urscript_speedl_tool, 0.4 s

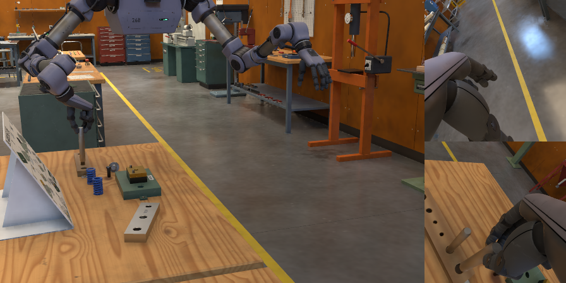R -476 404 1793, 0 100 0, 68 0 73, 12, tips 15 33 124, 22 60 125, 5 59 125, -12 42 56, -28 39 51. L 364 279 1941, 0 100 0, -48 0 88, 96, tips 15 12 123, 26 -105 124, 5 -106 125, -16 -106 122, -40 -102 103. Base. Camera 571, 0 25 97, 100 1 0

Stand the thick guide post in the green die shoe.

speedl(in_tool([-0.123, -0.001, -0.052, -0.02, 0.00, 0.41]), a=5) # right
rq_move(255) # right
set_thumb([0.000, 0.000, 0.000]) # right
set_index([0.000, 0.000, 0.000]) # right
set_middle([0.000, 0.000, 0.000]) # right
set_ring([0.000, 0.000, 0.000]) # right
set_little([0.000, 0.000, 0.000]) # right
speedl(in_tool([0.000, 0.000, 0.000, 0.00, 0.00, 0.00]), a=5) # left
rq_move(0) # left
set_thumb([0.000, 0.000, 0.000]) # left
set_index([0.000, 0.000, 0.000]) # left
set_middle([0.000, 0.000, 0.000]) # left
set_ring([0.000, 0.000, 0.000]) # left
set_little([0.000, 0.000, 0.000]) # left
set_base([0.000, 0.000, 0.000])
